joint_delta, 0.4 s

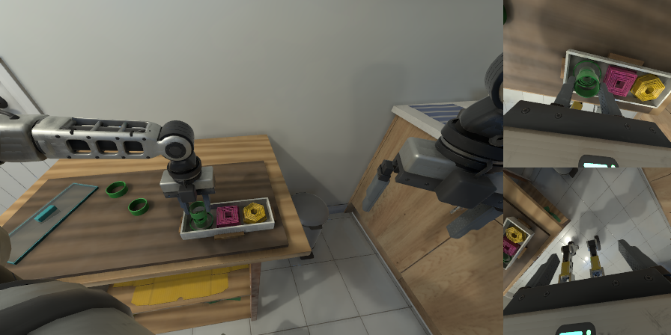R joints 97 40 -82 114 -79 99 -104, 378 -129 1040, 0 0 -100, 0 -100 0, 110. L joints 85 73 -98 126 81 -80 85, 335 284 890, 0 0 -100, 52 -85 0, 43. Torso joints 410. Base. Camera 117 34 1292, 69 30 -66, 40 -92 0

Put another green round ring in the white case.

L489495496495490511503495 B500500500
